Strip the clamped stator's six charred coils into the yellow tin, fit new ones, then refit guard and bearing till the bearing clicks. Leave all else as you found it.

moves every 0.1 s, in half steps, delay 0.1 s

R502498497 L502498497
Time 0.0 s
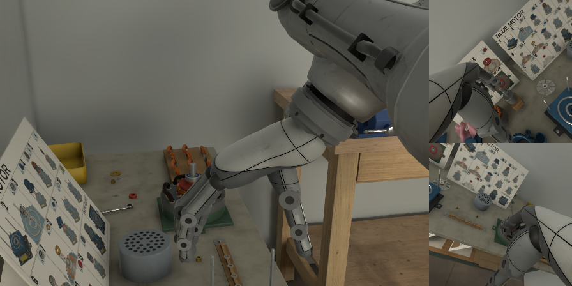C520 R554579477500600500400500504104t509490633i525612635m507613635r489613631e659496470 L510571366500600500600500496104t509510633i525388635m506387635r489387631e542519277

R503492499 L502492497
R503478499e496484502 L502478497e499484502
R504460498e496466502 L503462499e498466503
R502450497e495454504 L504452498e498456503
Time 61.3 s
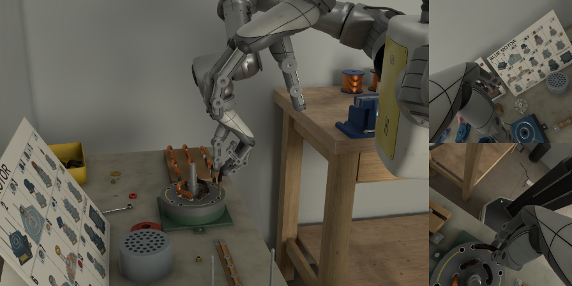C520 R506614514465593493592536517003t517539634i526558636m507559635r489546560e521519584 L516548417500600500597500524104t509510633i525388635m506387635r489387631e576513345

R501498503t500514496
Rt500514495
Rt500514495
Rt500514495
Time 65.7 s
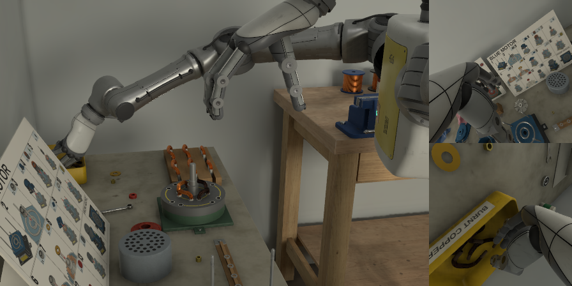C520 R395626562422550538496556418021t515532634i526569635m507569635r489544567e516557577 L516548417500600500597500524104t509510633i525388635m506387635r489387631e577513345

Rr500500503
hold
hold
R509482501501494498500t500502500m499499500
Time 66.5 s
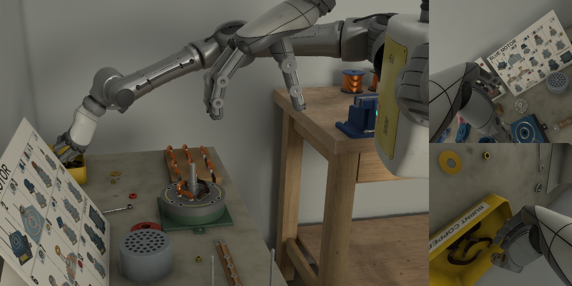C520 R398621561421553531505557418016t516536634i525568635m507567635r489543571e516553581 L516548417500600500597500524104t509510633i525388635m506387635r489387631e577513345

R534486491500480493500
R535488490501482491500
R537490491501482491500
R535490490501480491500
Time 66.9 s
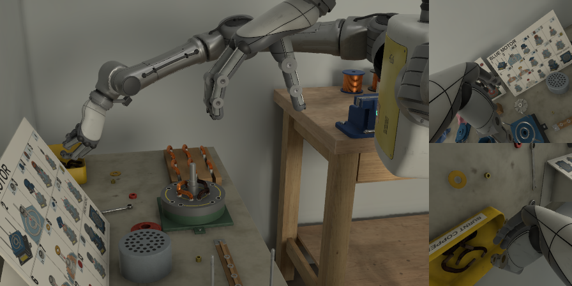C520 R404619558420557521519557420017t516534634i526567635m507567635r489543572e519550587 L516548417500600500597500524104t509510633i525388635m506387635r489387631e577513345

R537492491503480492500e506490513 Le494500501
R535492490503480492500
R535492490503482492500
R534492489501482491500
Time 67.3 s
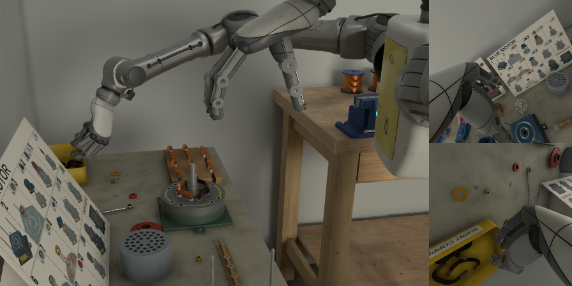C520 R411618555421560510534557425017t516534634i526567635m507567635r489543572e521547592 L516548417500600500597500524104t509510633i525388635m506387635r489387631e577513345

R535492490503480492500
R534490491503480492500
R534492491503482492500
R534492489503482492500
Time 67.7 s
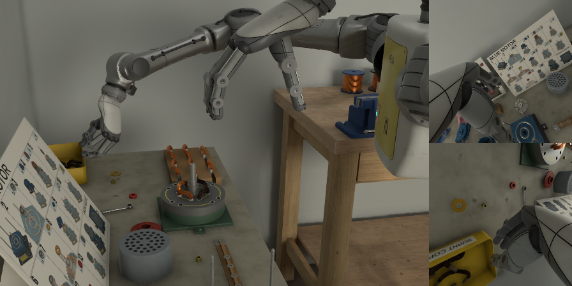C520 R418616552424565501547556432017t516534634i526567635m507567635r489543572e523546595 L516548417500600500597500524104t509510633i525388635m506387635r489387631e577513345

R534492489504480493500e501490503 Le496498502
R534490489504480493500
R535492490504482493500
R535492490504482493500
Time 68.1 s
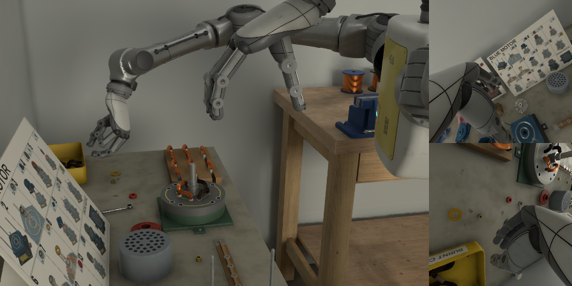C520 R425615549427568492558555441017t516534634i526567635m507567635r489543572e524543597 L516548417500600500597500524104t509510633i525388635m506387635r489387631e577513345

R533492490504480493500
R533492490504480493500
R534492489504482493500
R534492489504482493500
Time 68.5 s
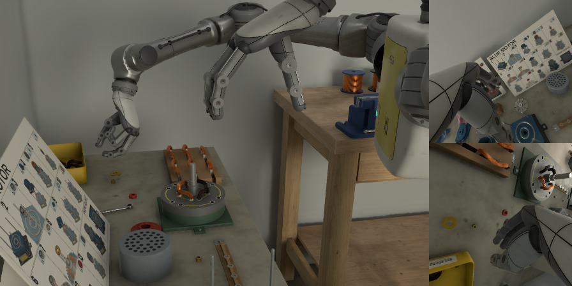C520 R432614546432572485568554451017t516534634i526567635m507567635r489543572e524542599 L516548417500600500597500524104t509510633i525388635m506387635r489387631e577513345

R534492489504480493500e499488494
R534492489506480494500
R534490489506482494500
R534492489506482494500
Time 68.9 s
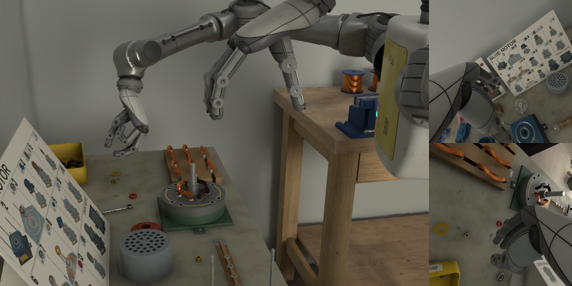C520 R439613543437575478576553464017t516534634i526567635m507567635r489543572e525539599 L516548417500600500597500524104t509510633i525388635m506387635r489387631e577513345

R534492489505480496500
R534492489505480496500
R534492489506482494500
R534492489508482496500
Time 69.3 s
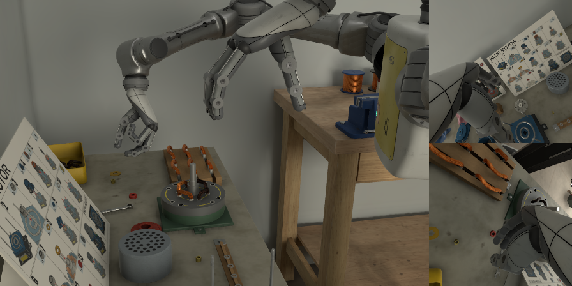C520 R446612540443578473582552477017t516534634i526567635m507567635r489543572e525538600 L516548417500600500597500524104t509510633i525388635m506387635r489387631e577513345

R532492488507480497500
R532492488507480497500
R535492487506482494500e497486491
R534494489506482494500
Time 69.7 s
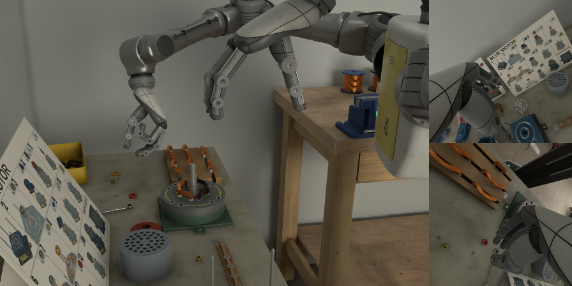C520 R453610537449581470586551491017t516534634i526567635m507567635r489543572e526536600 L516548417500600500597500524104t509510633i525388635m506387635r489387631e577513345

R534492489507480497500
R534492489507480497500
R534492489508482498500
R535494487508482498500
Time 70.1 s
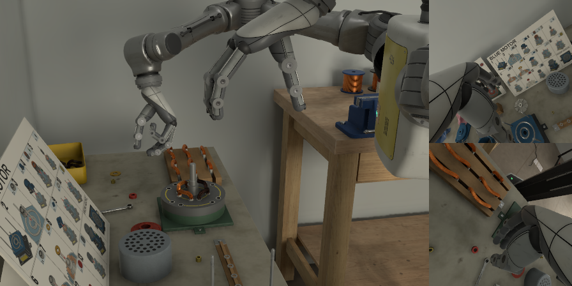C520 R460609534456583467587549506017t516534634i526567635m507567635r489543572e525533599 L516548417500600500597500524104t509510633i525388635m506387635r489387631e577513345

R533492486507480497500
R533492486507480497500
R532492488507482497500e496484488
R534492489508482498500e496484488
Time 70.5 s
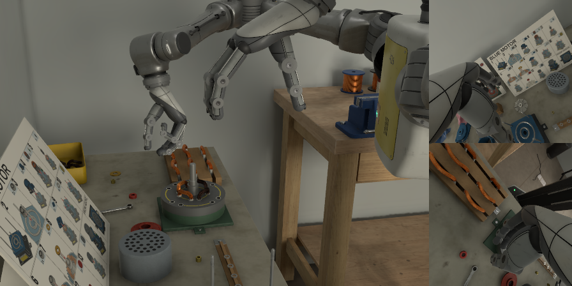C520 R466608531461586466586547520017t516534634i526567635m507567635r489543572e525531598 L516548417500600500597500524104t509510633i525388635m506387635r489387631e577513345

R535492487508480498500
R535492487507480500500
R534492489507482500500
R534494489507482500500
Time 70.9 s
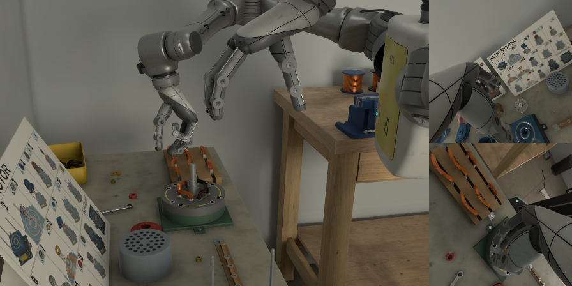C520 R473607528467588466582545535017t516534634i526567635m507567635r489543572e525528596 L516548417500600500597500524104t509510633i525388635m506387635r489387631e577513345

R534494489507482500500
R534492489507480500500
R533492486507480500500e495486485
R533492486507482500500e495484482
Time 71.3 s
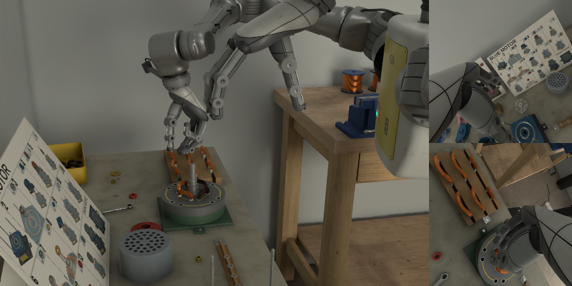C520 R480605525471590466576543548017t516534634i526567635m507567635r489543572e525526595 L516548417500600500597500524104t509510633i525388635m506387635r489387631e577513345

R535492487507482500500
R534492489507480500500
R534496489509480501500
R532496488508482503500
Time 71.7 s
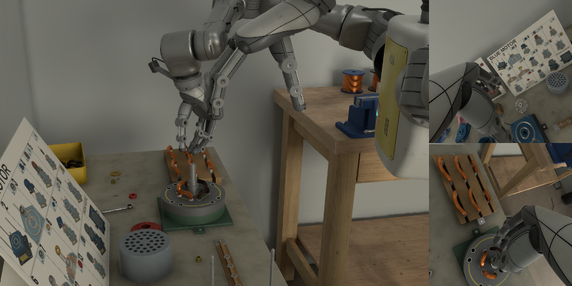C520 R487604522475591468569540561017t516534634i526567635m507567635r489543572e524523593 L516548417500600500597500524104t509510633i525388635m506387635r489387631e577513345

R532498488508480503500
R532510488508476503500
R531526489511474502500
R522546493506482502500
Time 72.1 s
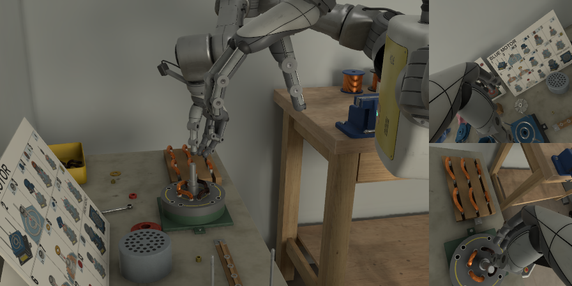C520 R493606519479593470557537573017t516534634i526567635m507567635r489543572e523522590 L516548417500600500597500524104t509510633i525388635m506387635r489387631e577513345

R508558498e487532487
R503562502
R503554502
R503540502
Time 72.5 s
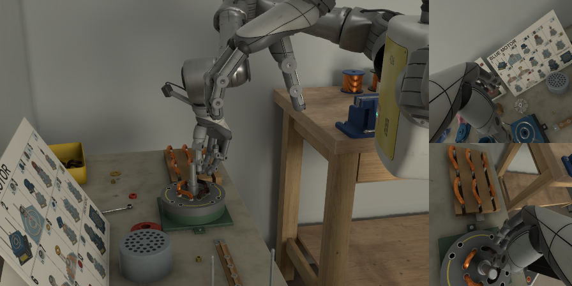C520 R495618519480593470553536577017t516534634i526567635m507567635r489543572e520528587 L515548417500600500597500524104t509510633i525388635m506387635r489387631e576513345

R503526502t500501500i500499500m500498500
R502514501t501504500i500496500m500495500
R502506501i500496500
Rt501504500i500495500m500495500
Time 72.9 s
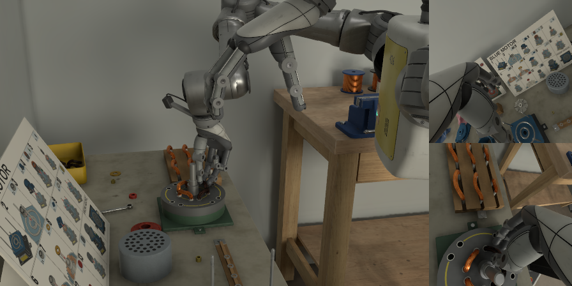C520 R495623518480593470553536577012t516536634i526565635m507564635r489543572e519532586 L516548417500600500597500524104t509510633i525388635m506387635r489387631e577513345

Rt501503500i500495500m500495500
Rt501503500i500495500m500495500
Rt500499500i500495500m500494500
Rt500502499i499499499m500499499
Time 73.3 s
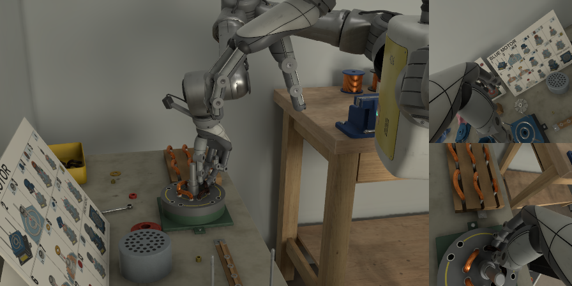C520 R495623518480593470553536577005t516538634i526560636m507559636r489543572e519533586 L516548417500600500597500524104t509510633i525388635m506387635r489387631e577513345

Rt501508498i499498499m499498498r500500498
Rt502515495i499497498m499497497r500500497
Rt501514495i499495498m499495497r500500497
Rt501512496i499494498m500494497r500500497
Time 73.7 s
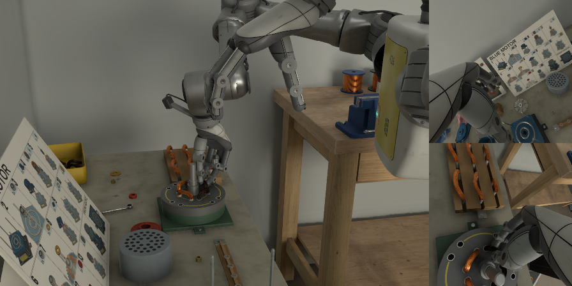C520 R495623518480593470553536577003t517540634i526560635m507559635r489544570e519533586 L516548417500600500597500524104t509510633i525388635m506387635r489387631e577513345

Rt501511497r500500497
Rt501511497r500500497
R501500503t501512497r500500497
Rt501512496r500501497
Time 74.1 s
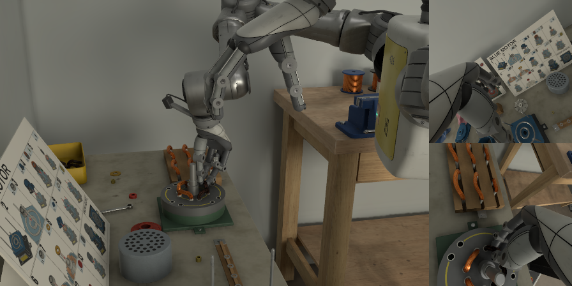C520 R495623518480593470553536577003t517539634i526559635m507559635r489544566e519533586 L516548417500600500597500524104t509510633i525388635m506387635r489387631e577513345

Rt501512496r500501497
Rt501513496m499495498r500501497
Rt501512496
Rt501512496r500501498
